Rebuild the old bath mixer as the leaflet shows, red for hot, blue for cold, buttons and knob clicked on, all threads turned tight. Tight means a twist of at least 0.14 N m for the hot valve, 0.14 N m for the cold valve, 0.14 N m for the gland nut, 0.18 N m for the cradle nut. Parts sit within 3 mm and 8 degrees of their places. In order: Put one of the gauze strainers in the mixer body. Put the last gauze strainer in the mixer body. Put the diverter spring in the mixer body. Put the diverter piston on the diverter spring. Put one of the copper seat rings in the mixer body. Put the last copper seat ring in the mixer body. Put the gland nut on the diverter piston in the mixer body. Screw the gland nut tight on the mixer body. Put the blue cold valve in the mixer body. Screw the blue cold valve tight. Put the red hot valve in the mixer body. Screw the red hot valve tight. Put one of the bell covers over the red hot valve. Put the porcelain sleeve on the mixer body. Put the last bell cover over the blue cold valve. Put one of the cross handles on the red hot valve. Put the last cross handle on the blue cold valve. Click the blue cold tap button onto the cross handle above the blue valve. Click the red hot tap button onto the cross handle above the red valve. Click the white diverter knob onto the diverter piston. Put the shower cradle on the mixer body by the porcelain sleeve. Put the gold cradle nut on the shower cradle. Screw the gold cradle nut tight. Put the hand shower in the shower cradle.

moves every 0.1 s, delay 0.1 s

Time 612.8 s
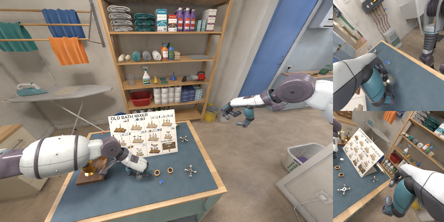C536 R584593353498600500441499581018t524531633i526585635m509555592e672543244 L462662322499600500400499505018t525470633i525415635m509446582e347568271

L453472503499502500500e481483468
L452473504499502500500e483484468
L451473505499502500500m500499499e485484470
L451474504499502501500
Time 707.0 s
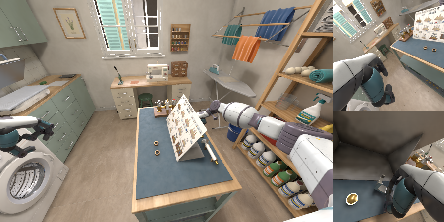C536 R567668424500600500408500540008t524536633i527575635m509554580e627583315 L376590318501600500487500401017t524468633i525415635m508446593e331545186

R500467541500515500500
R500470548500517500500
R499472552500518499500
R499473552500518499500e465485527
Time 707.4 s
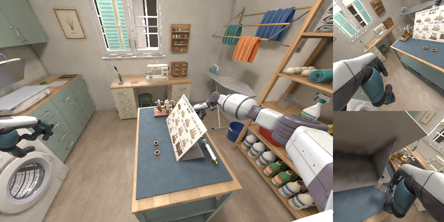C536 R567654439499600499418500557009t524536633i527575635m509555579e622577322 L376589318500600500487500401017t524468633i525415635m508446593e331545186

R499473553501519499500e461483528
R499473553501519499500e455483528
R494472551501519499500e448483529
R489470550501519499500e440480528
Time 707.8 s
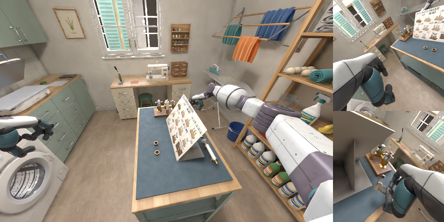C536 R567644458499600499433500574009t524536633i527575635m509555579e605571334 L376589318500600500487500401017t524468633i525415635m508446593e331545186

R481467545501519498500e438477525
R472465537501518498500e437476521
R463464526501516498500
R457462517502513498500
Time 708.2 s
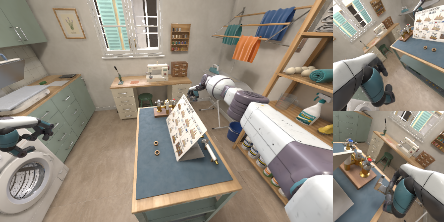C536 R561630477499600498457501590009t524536633i527575635m509555579e580563344 L376590318500600500487500401017t524468633i525415635m508446593e331545186

R453466505501510499500
R451470496501508499500
R450472489501506500500e515479499
R449474484501504500500e511479499
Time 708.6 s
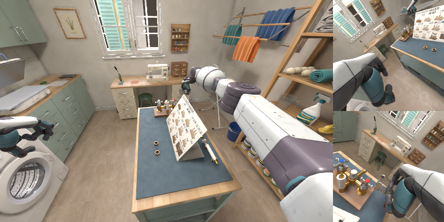C536 R542616481500600499472501596009t524536633i527575635m509555579e575555347 L376590318501600500487500401017t524468633i525415635m508446593e331545186

R448476482500503500500e504481500
R447479481499503500500e498484501
R447488481499503501500e492488503
R448496482500504501500e488491502
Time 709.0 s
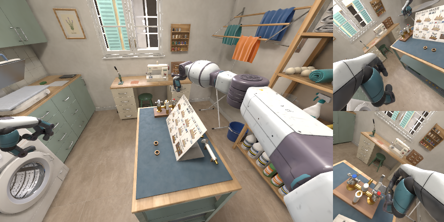C536 R522607475500600500477500597009t524536633i527575635m509555579e577547347 L376590318501600500487500401017t524468633i525415635m508446593e331545186

R460512486500504500500
R476532491499503500500
R491540496499502500500
R498532500
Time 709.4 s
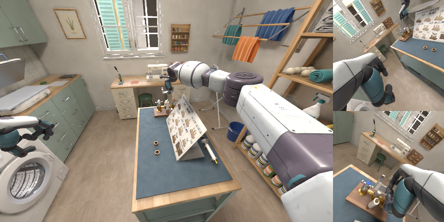C536 R505612470500600499483501598009t524536633i527575635m509555579e572548348 L376590318501600500487500401017t524468633i525415635m508446593e331545187

R500519500
R501512499
hold
R499501499
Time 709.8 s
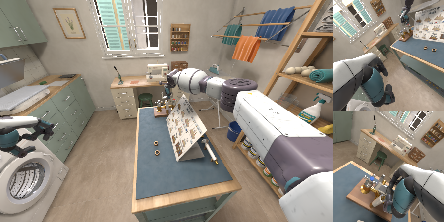C536 R504622469500600499483501599009t524536633i527575635m509555579e571553347 L376590318500600500487500401017t524468633i525415635m508446593e331545186

R500500500500501500500
Rt502506498
hold
hold
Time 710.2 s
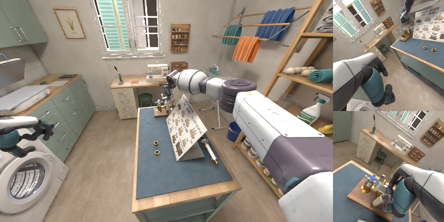C536 R505623469500600499484501599009t524536633i527575635m509555579e571553347 L376590318501600500487500401017t524468633i525415635m508446593e331545186

hold
R499498499
hold
hold
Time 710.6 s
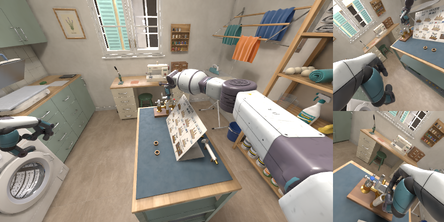C536 R504622469500600499484501599009t525536633i527575635m509555579e571553347 L376590318501600500487500401017t524468633i525415635m508446593e331545186

hold
R502504497e505498500
R503508495500499500500e508500499
R503510496e506503499
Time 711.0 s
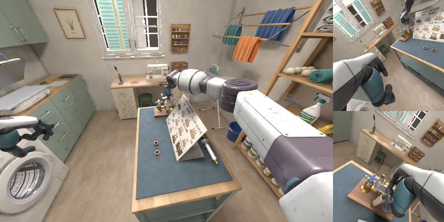C536 R505623468500600499484501599009t525536633i527575635m509555579e571553347 L376590318501600500487500401017t524468633i525415635m508446593e331545186

R501509499e501504499
R500508500
R499509499
R500506500
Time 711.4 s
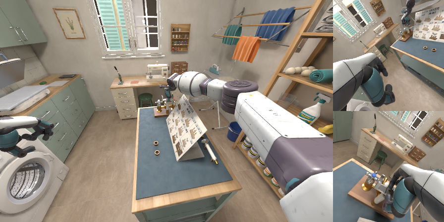C536 R505627467500600499483501599009t525536633i527575635m509555579e572554347 L376589318501600500487500401017t524468633i525415635m508446593e331545186

R500504500
R500503500
R500503499
hold
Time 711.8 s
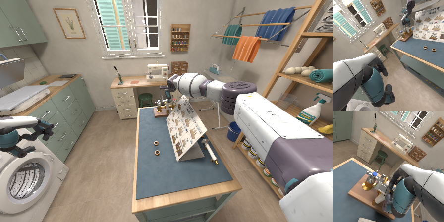C536 R505629468500600499483501599009t525536633i527575635m509555579e572556347 L376589318501600500487500401017t524468633i525415635m508446593e331545186

hold
hold
hold
R500502500
R500504500
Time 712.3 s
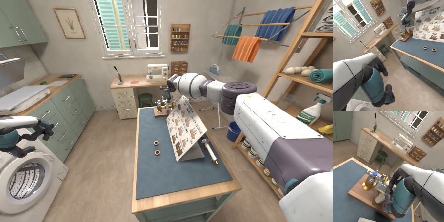C536 R505630468500600499483501599009t525536633i527575635m509555579e572556347 L376590318501600500487500401017t524468633i525415635m508446593e331545186

R500504500
R500502500
hold
hold
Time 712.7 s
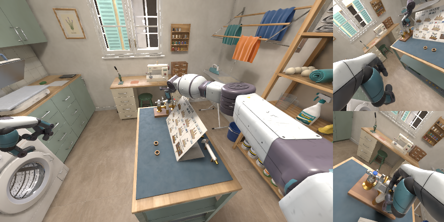C536 R505631468500600499483501599009t525536633i527575635m509555579e572557347 L376589318501600500487500401017t524468633i525415635m508446593e331545186

hold
hold
R500501500t500503499i501495498
R500501500500499500500t500500501i500499500
R500501500500498500500t500499500i500501500
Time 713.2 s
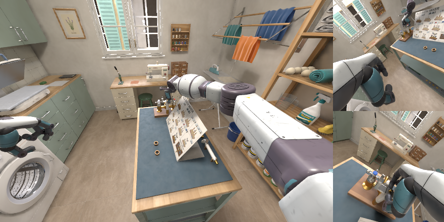C536 R505631468500600499483501599009t525536633i527575635m509555579e572557347 L376590318501600500487500401017t524468633i525415635m508446593e331545186

R500501500500498500500
Rt500499499i500501499
Rt500498500i500501500
Rt500494501i499505500m500500501
